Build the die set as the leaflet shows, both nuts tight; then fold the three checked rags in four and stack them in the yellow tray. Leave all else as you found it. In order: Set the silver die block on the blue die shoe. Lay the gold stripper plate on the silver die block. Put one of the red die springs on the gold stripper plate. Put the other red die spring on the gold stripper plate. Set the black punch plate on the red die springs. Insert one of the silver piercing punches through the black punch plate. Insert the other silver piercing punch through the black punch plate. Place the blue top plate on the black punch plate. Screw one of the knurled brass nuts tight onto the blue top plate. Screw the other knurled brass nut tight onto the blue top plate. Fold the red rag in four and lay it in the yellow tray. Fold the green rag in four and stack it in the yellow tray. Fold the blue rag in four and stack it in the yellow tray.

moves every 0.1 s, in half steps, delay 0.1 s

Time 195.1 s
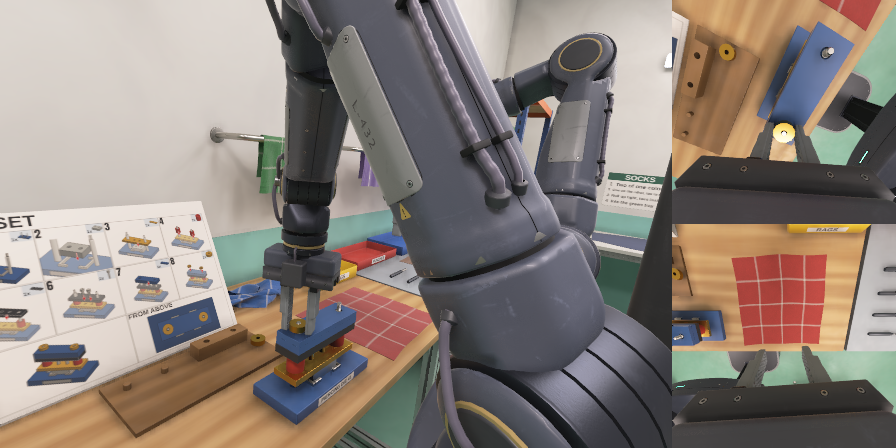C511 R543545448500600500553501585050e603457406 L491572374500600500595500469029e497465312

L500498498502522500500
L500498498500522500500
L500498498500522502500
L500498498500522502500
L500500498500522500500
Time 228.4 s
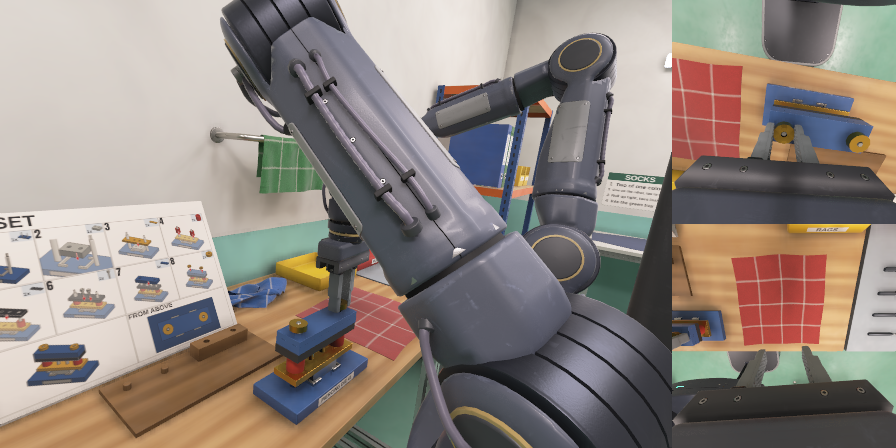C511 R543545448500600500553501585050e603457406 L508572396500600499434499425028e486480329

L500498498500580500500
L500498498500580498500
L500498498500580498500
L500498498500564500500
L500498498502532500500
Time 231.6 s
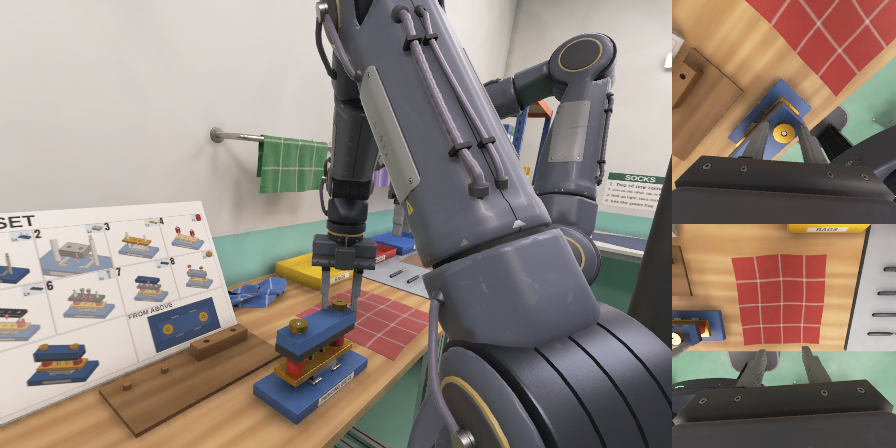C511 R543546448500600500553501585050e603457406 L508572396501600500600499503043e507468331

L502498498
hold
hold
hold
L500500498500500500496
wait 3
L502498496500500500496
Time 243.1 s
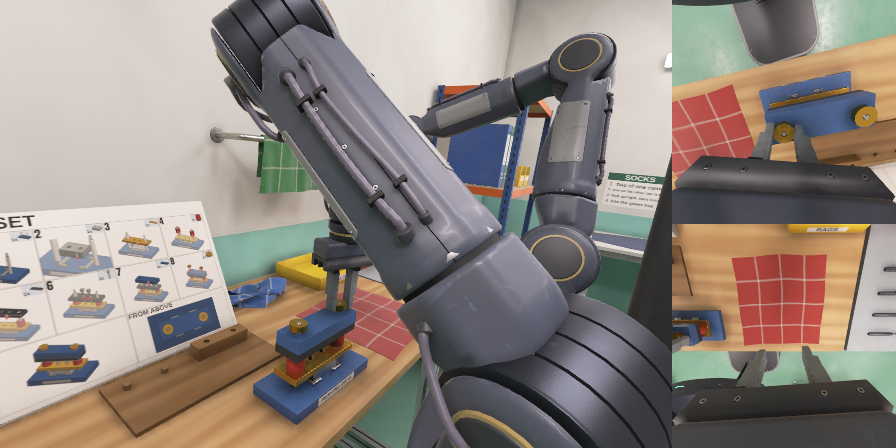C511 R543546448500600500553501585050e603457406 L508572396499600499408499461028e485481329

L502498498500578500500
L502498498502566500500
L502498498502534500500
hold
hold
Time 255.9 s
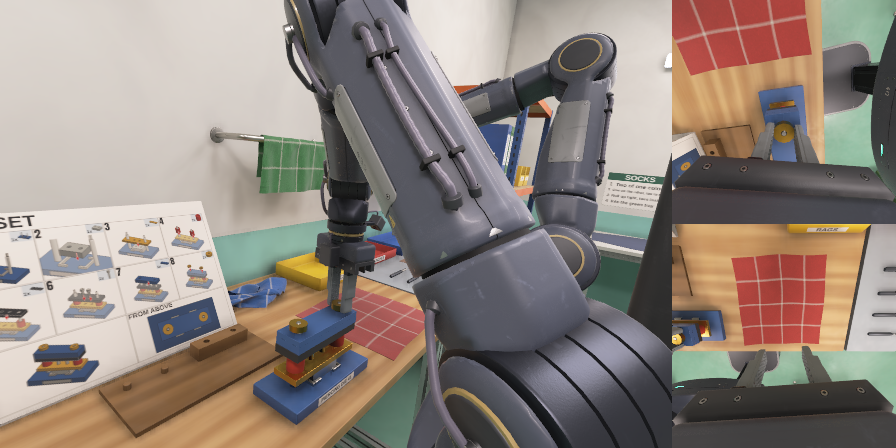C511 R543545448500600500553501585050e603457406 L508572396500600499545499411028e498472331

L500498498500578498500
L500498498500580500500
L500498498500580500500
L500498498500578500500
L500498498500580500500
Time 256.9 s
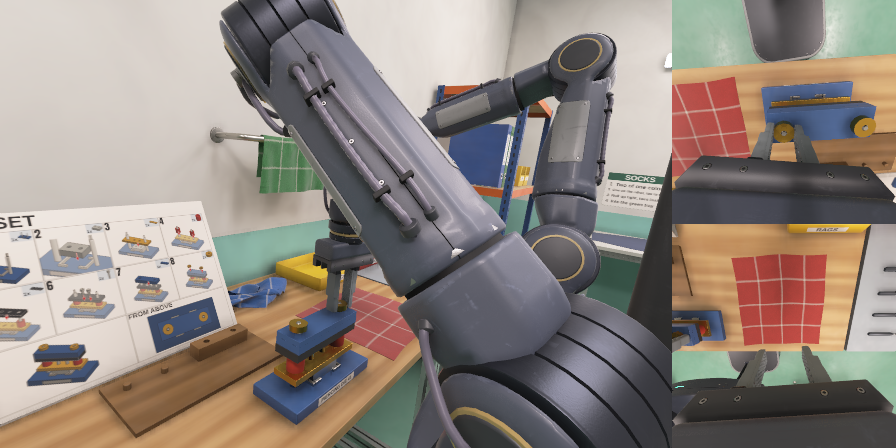C511 R543546448500600499553501585050e603457406 L508572396498600499418498443028e486480329

L500498496500578500500
L500498498500580500500
L500498498500564500500
L500498498500532498500
hold
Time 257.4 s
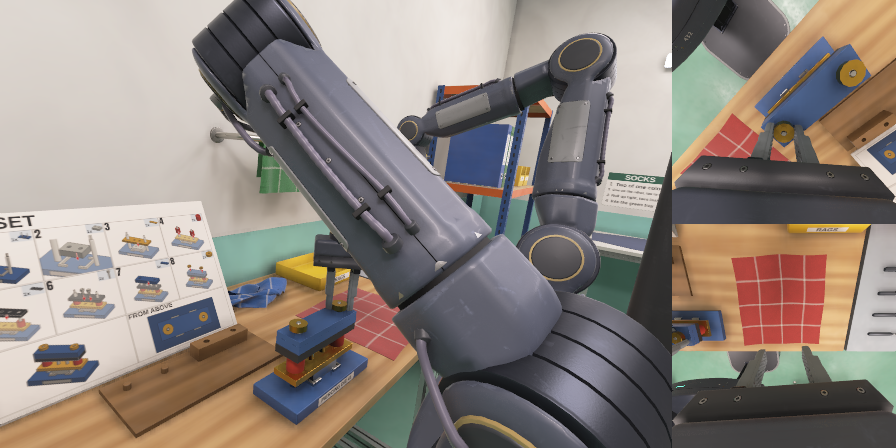C511 R543545448500600500553501585050e603457406 L508572396499600500400499498028e482483328

hold
L500498498500500500515
hold
hold
hold
hold
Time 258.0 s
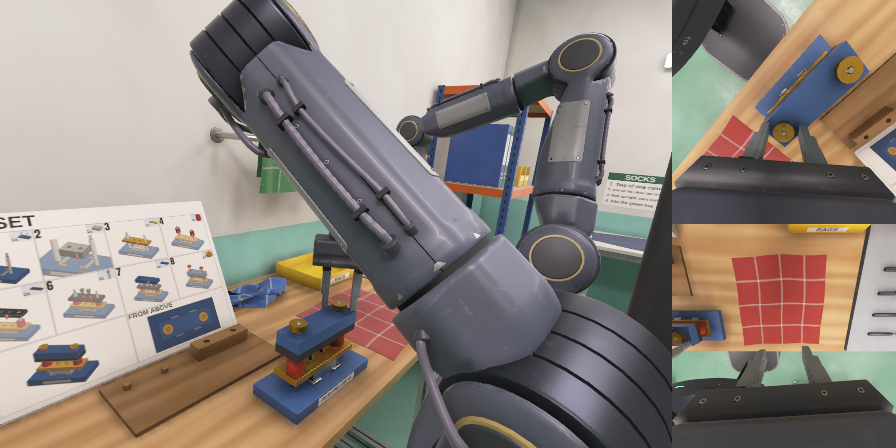C511 R543546448500600500553501585050e603457406 L508572396499600500400499498043e482483328

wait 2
L502500496500478500500
L502500496500430500500
L502498498500396500500
L500498498500384500500
L500498498500378502500
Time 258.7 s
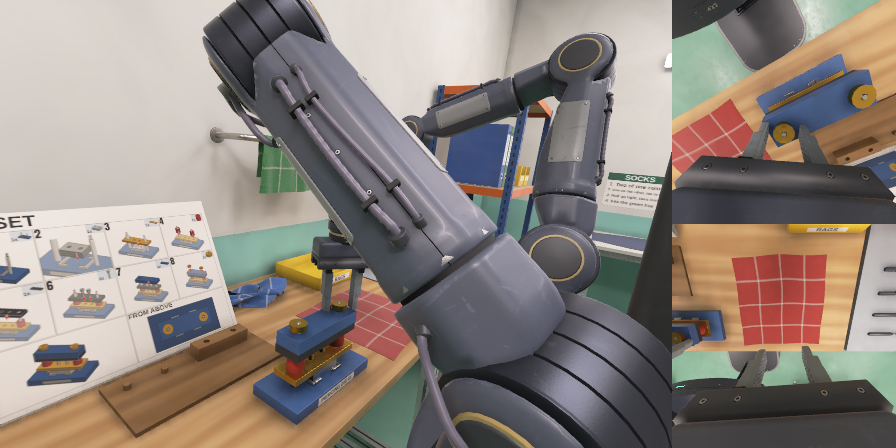C511 R543546448500600500553501585050e603457406 L508572396499600499416499445043e487479329

L500498498500380502500
L502498498500382500500
L502498498500380500500
L500498498500380500500
L500498496500380500500
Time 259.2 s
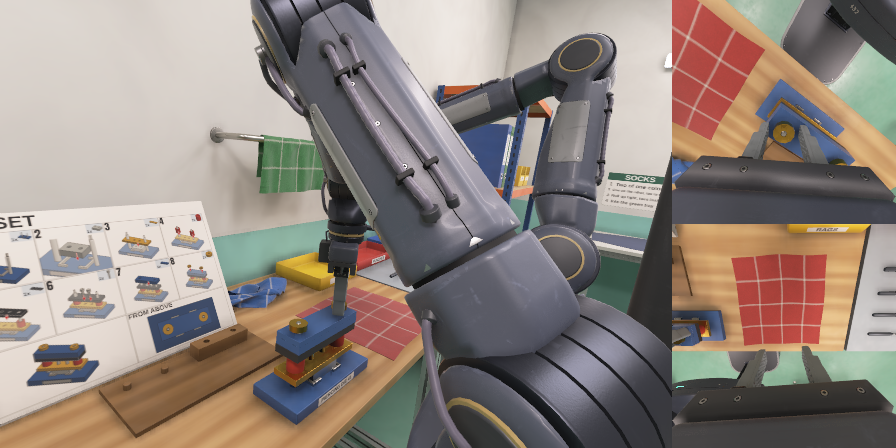C511 R543546448500600500553501585050e603457406 L508572396500600499513499401043e496473330

L502498496500382500500
L502498498500382502500
L500498498500378502500
L500500498500380500500
L500500498500402500500
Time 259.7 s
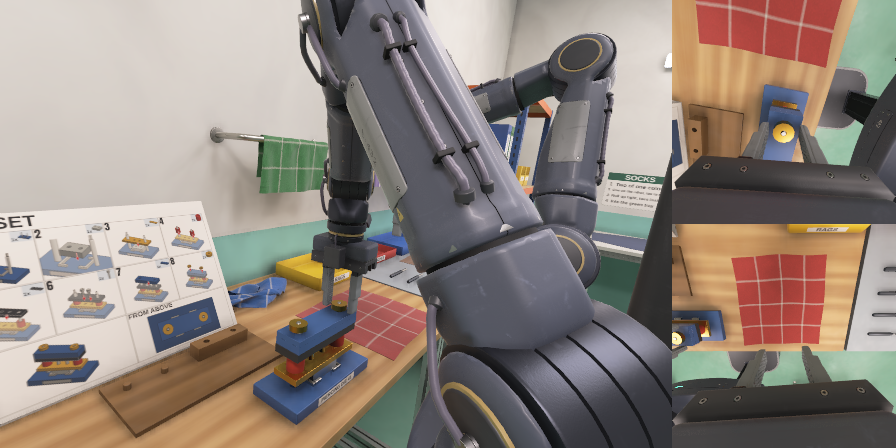C511 R543546448500600500553501585050e603457406 L508572396501600499595499469043e506468332

L502498498500448500500
hold
L500498496
hold
hold
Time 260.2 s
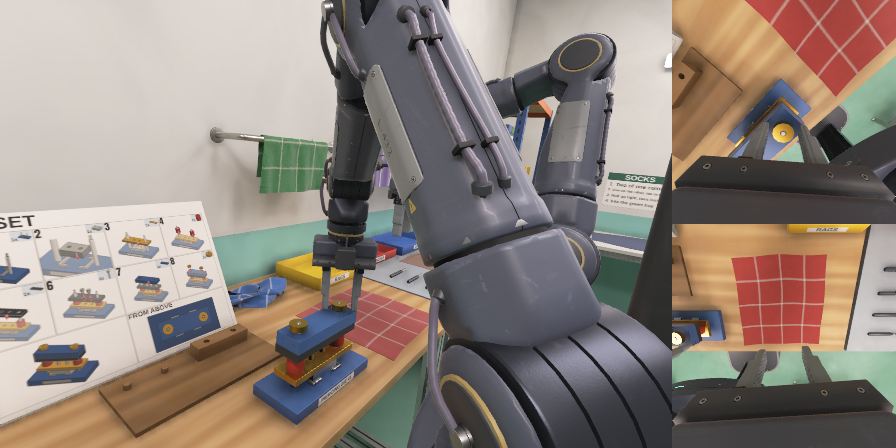C511 R543546448500600500553501585050e603457406 L508572396501600500600499502043e508467332

hold
L500500498500500500496
hold
hold
L500498498500500500496
hold
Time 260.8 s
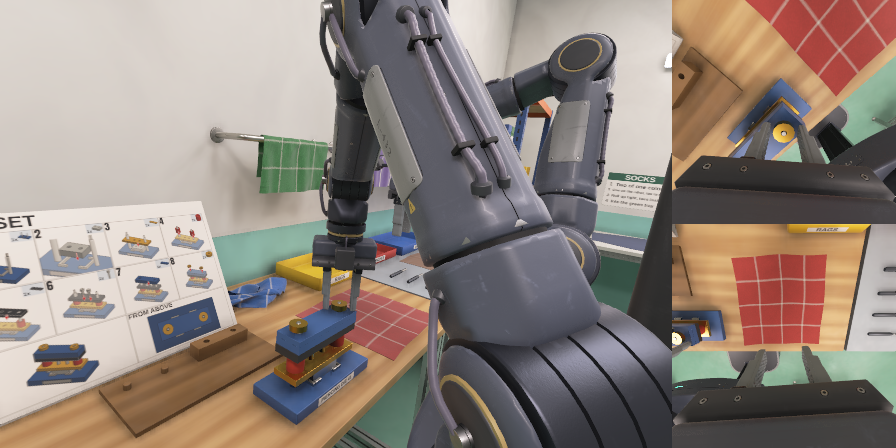C511 R543546448500600500553501585050e603457406 L508572396501600499600499502034e508468332

L500498496500500500496
hold
L500498498502500500496
hold
L502500498500500500496
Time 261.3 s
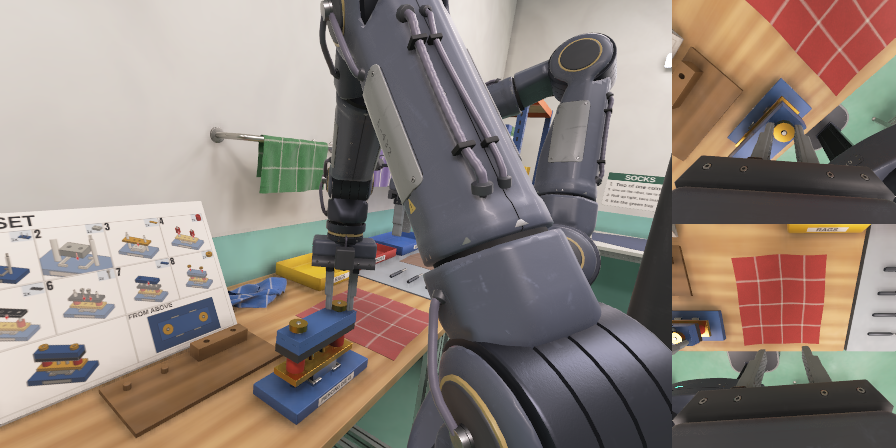C511 R543545448500600500553501585050e603457406 L508572396501600500600499502028e508467332

hold
hold
hold
L500498498
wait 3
L500498498500516500500
L500498498500546500500
L500498498500570500500
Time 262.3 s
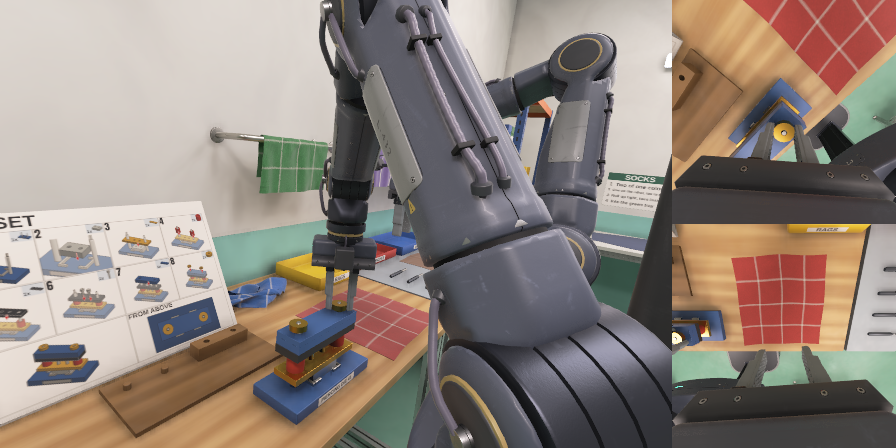C511 R543546448500600500553501585050e603457406 L508572396501600499600499492028e506468332

L500498498500578500500
L500498498500580500500
L500498496500580498500
L500498496500582498500
L500500496500582500500
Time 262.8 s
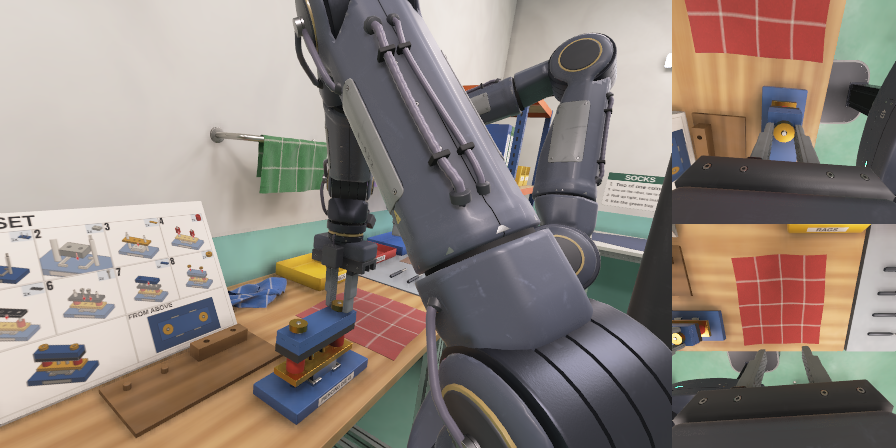C511 R543546448500600500553501585050e603457406 L508572396501600499570499428030e500471331

L502500498500580500496
L502500498500580498500
L500498498500490500500
L500498498500454502496
L500498498
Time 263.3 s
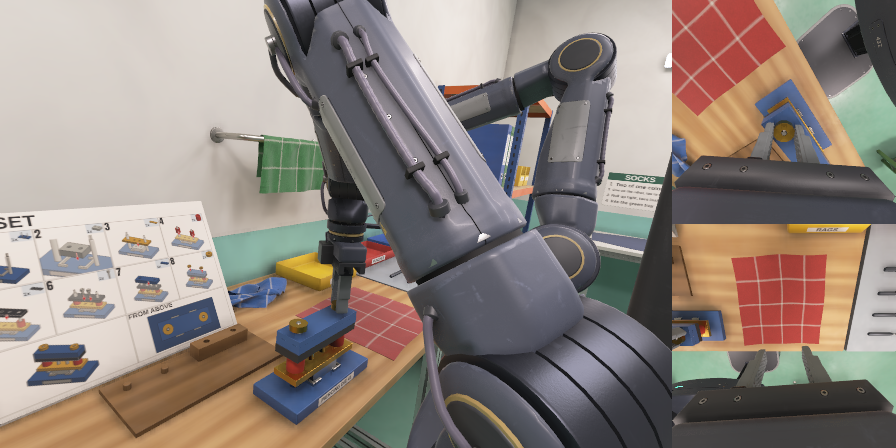C511 R543546448500600500553501585050e603457406 L508572396500600499541499409030e498472330

hold
hold
L500498498500500500514
hold
hold
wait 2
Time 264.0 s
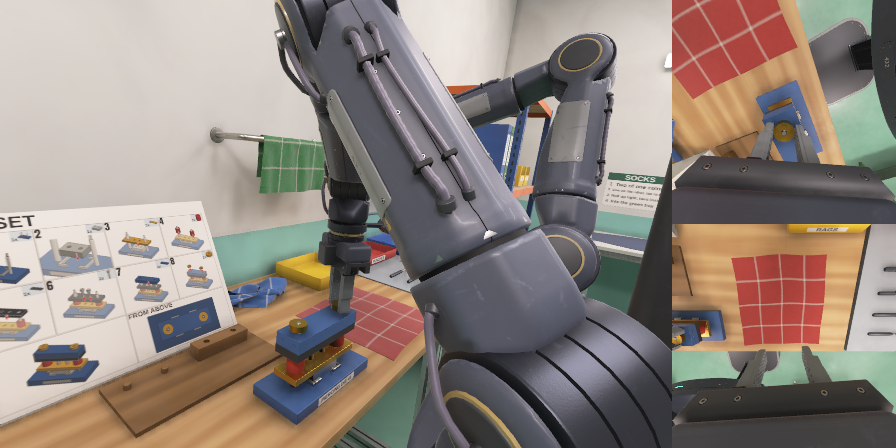C511 R543546448500600500553501585050e603457406 L508572396499600499542499409042e498472330

hold
hold
L502500496500482500500
L502500496500446500500
L502498498500418500500
L502498498500408500500
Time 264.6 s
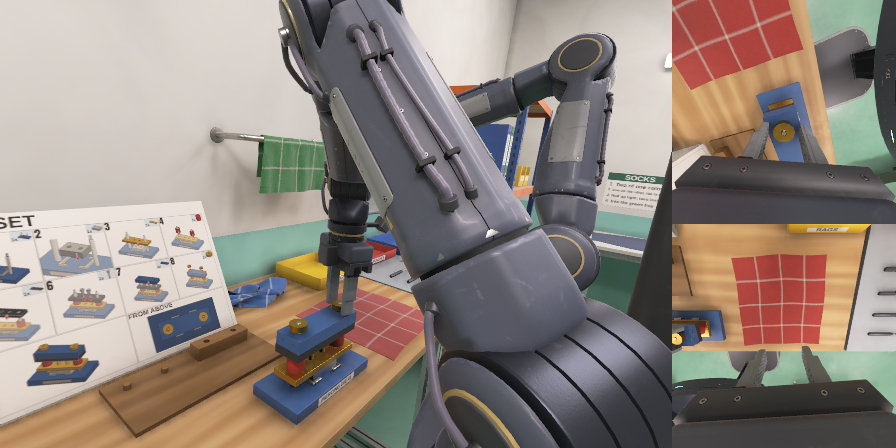C511 R543546448500600500553501585050e603457406 L508572396500600498564499423043e501471331

L500498498500424500500
L500498498500460500500
hold
L500500496
hold
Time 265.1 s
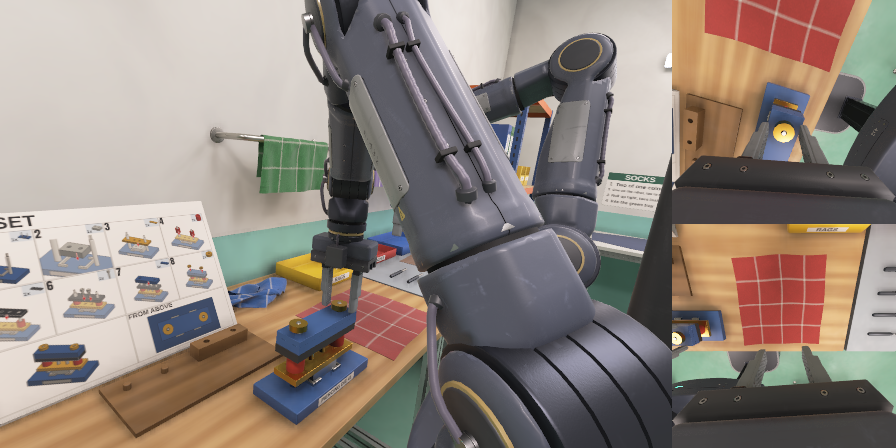C511 R543546448500600500553501585050e603457406 L508572396501600498590499457043e504469332

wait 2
L500498498500500500460
L500498498500500500460
L502498498500500500460
L502500496502500500461
hold
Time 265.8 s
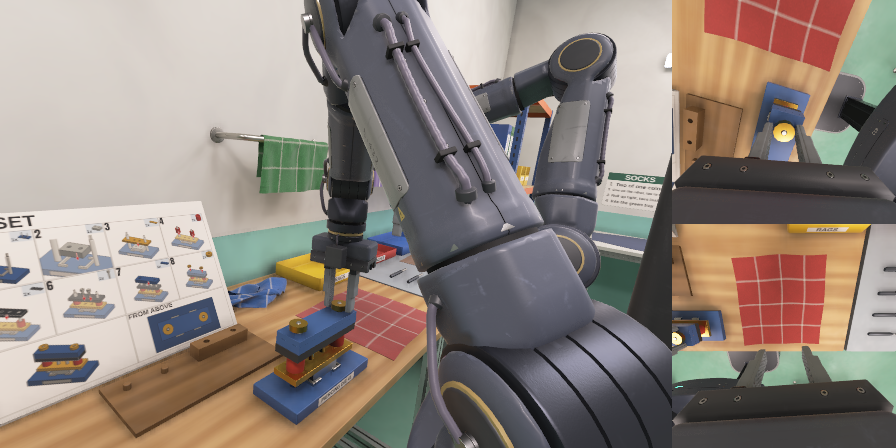C511 R543546448500600500553501585050e603457406 L508572396501600498590499457029e504469331

hold
hold
L500498498
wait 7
L500498498500504502500
L500498498500512502500
L500498496500518500500
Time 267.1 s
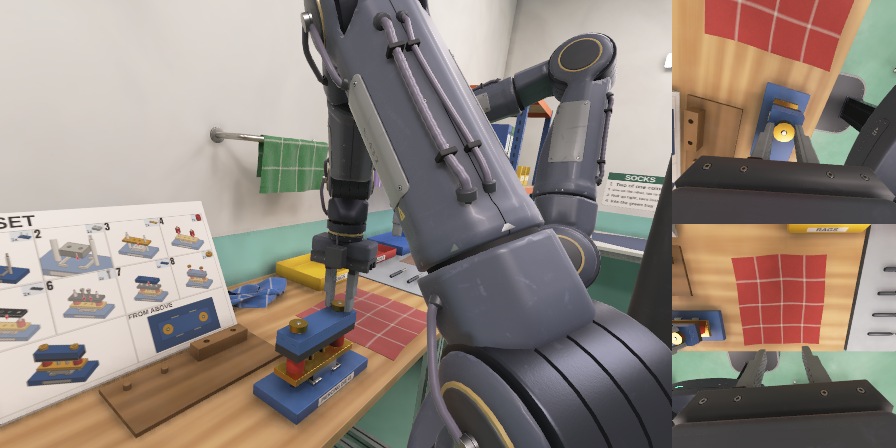C511 R543546448500600500553501585050e603457406 L508572396500600499589500455028e504469331

L500500496500520500500
L500500496500522500500
L500500498500524500500
L500498498500524500500
L500498498500524500500
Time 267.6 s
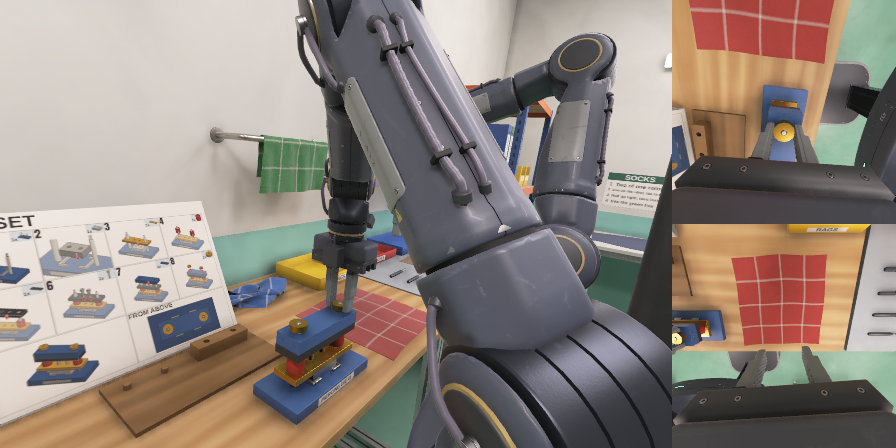C511 R543546448500600500553501585050e603457406 L508572396500600499580499439027e502470331

L500498498500520500500
L500500498500516500500
L502500498500512500500
L500500498500510500500
L502498496500512500500
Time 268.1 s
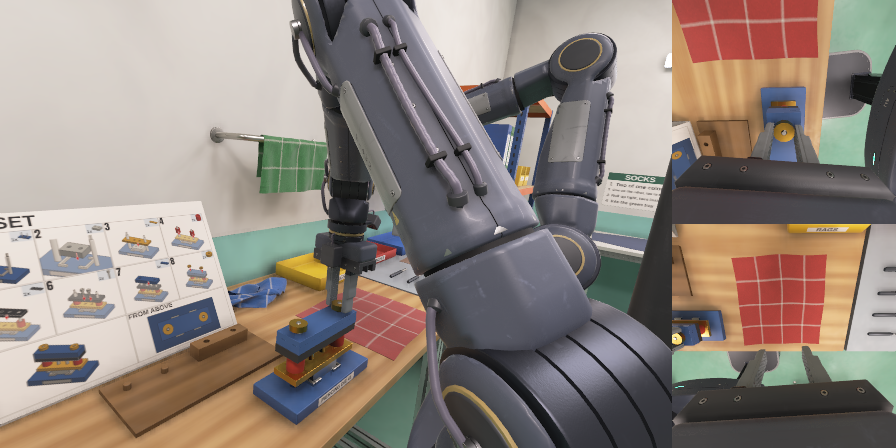C511 R543546448500600500553501585050e603457406 L508572396499600498572499430028e501470331

L502498496500512500500
L502498498500510500500
L502498498500510498500
L500498498500500500500
hold
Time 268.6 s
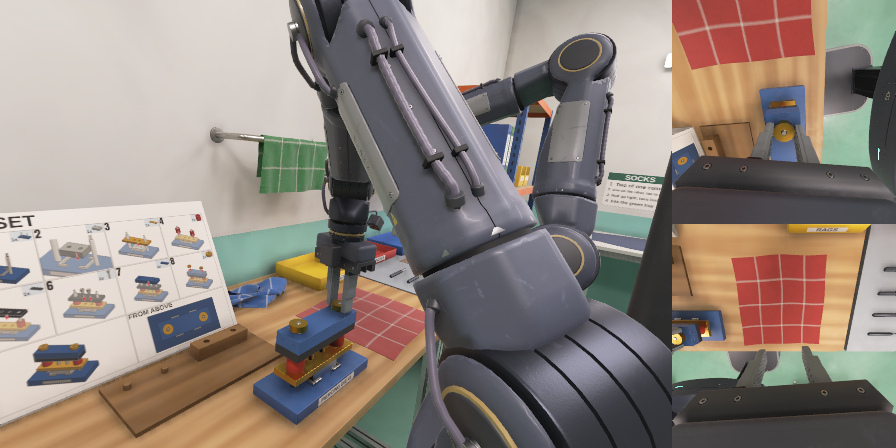C511 R543545448500600500553501585050e603457406 L508572396499600498567499426029e501471331

hold
hold
hold
L500498498500500500514
hold
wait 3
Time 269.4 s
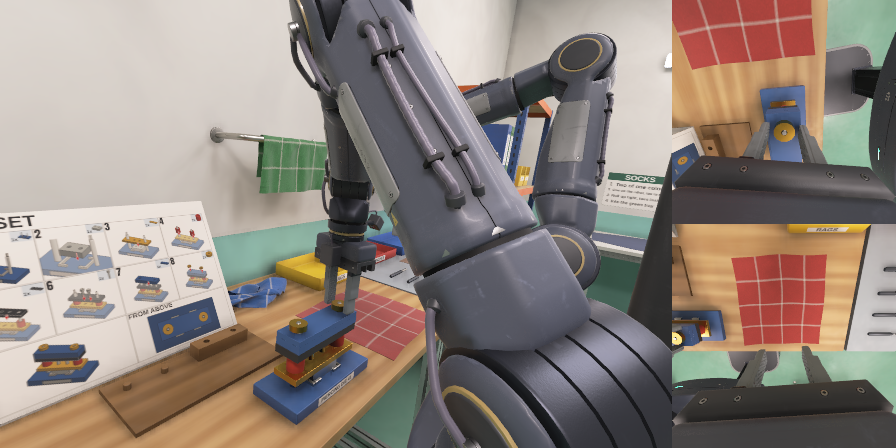C511 R543546448500600500553501585050e603457406 L508571396499600498568499426043e501471331

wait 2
L502500498502500500500
L502500498502500498500
L500498498502500498500
hold
L500498496502500500500
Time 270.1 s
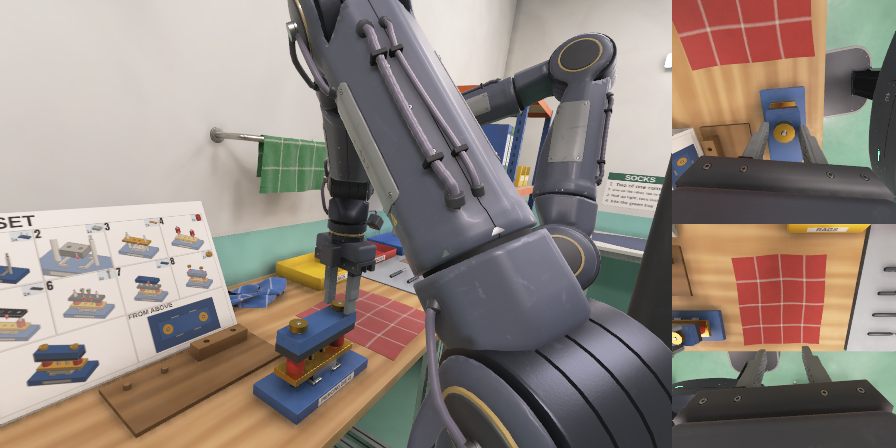C511 R543546448500600500553501585050e603457406 L508571396500600499568500426043e500471331

hold
hold
L500500498500494500500
L502500498500458500500
L502500498500426500500
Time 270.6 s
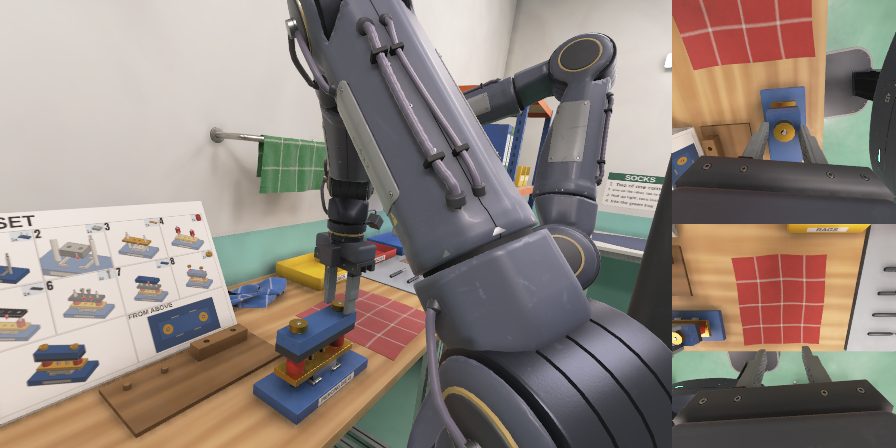C511 R543546448500600500553501585050e603457406 L508572396500600500572500430043e501470331

L502498498500444500500
L500498496500478500500
L500498496
hold
hold
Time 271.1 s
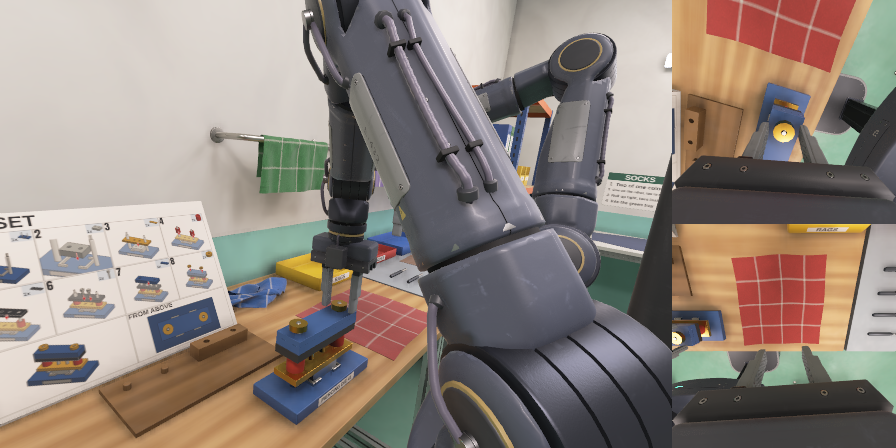C511 R543546448500600500553501585050e603457406 L508571396500600500590500457043e504469331

L502498498500500500460
L500498498500500500460
L500500498500500500460
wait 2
L500498496502500500471
hold
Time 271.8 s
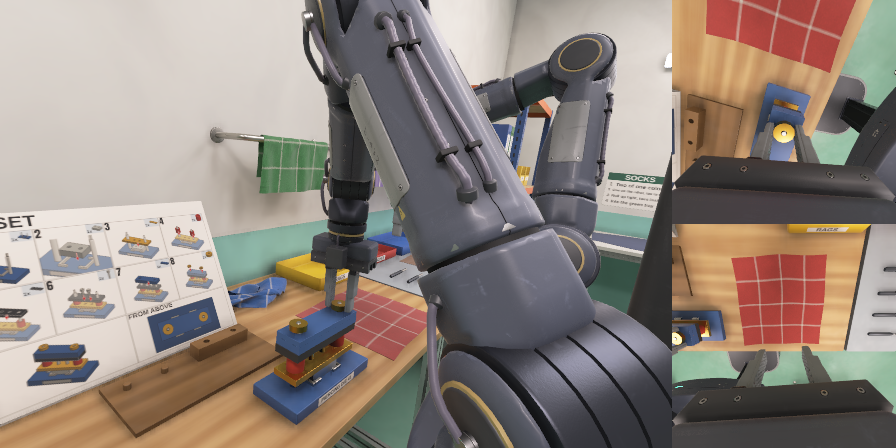C511 R543546448500600500553501585050e603457406 L508572396500600500590500457029e504469331

L500498496500500500500
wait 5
L502498498
hold
hold
hold
L500498498500504500500
L500498498500514500500
L500498498500520500500
